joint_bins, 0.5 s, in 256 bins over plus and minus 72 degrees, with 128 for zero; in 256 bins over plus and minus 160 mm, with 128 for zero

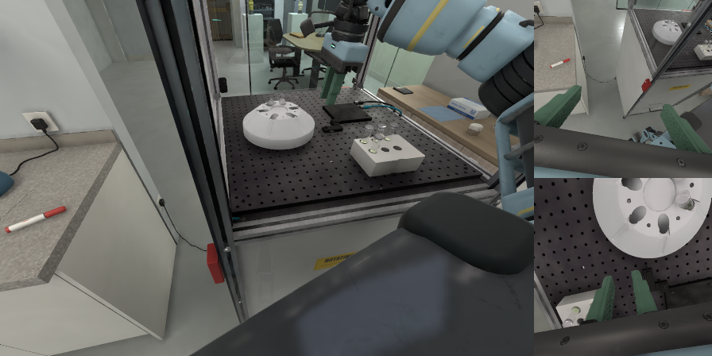R joints 131 58 -99 81 -75 102 -49, 491 -419 1232, 8 7 -99, 95 -29 6, 25. L joints 59 111 24 117 -35 86 10, 196 310 1458, 61 -47 -63, -61 -79 -1, 110. Torso joints 501. Base. Head -29 42. Camera 109 -40 1432, 65 -35 -67, -48 -88 0

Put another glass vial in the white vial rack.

122 104 127 108 106 121 60 58 128 128 128 128 128 128 128 255 128 128 128 128 128 128
